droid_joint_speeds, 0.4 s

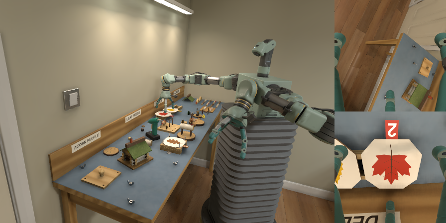R joints 78 63 -78 78 120 -110 27, 509 -487 81, 0 0 -100, 92 40 0, 141, tips 0 -79 147, 68 39 147, -68 39 147. L joints 80 81 -60 128 105 -120 -67, 451 471 251, 52 33 -79, 67 41 62, 142, tips 0 82 147, 71 -41 147, -71 -41 147. Torso joints 387. Base. Camera 777 1127 597, -17 -93 -31, -99 16 5

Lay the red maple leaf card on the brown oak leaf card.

[-0.09, -0.05, 0.02, -0.09, -0.09, 0.11, -0.10, 0.00, 0.000, 0.000, 0.000, 0.000, 0.000, 0.000, 0.000, 0.000, 0.000, 0.00, 0.00, 0.00, 0.00, 0.00, 0.00, 0.00, 0.00, 0.000, 0.000, 0.000, 0.000, 0.000, 0.000, 0.000, 0.000, 0.000, 0.000, 0.000, 0.000, 0.000]
